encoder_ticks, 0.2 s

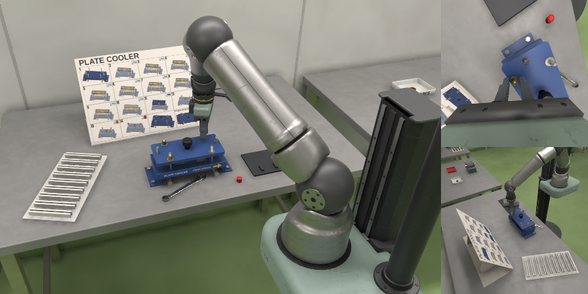R joints 53 49 -40 94 38 51 96, 130 -552 106, 0 0 -100, 42 91 0, 22. Torso joints 573. Camera 461 558 856, -27 -77 -57, -95 32 2
2655,2606,1592,3119,2486,2633,3144,22,573

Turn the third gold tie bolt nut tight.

2701,2580,1664,3119,2416,2607,2861,22,573
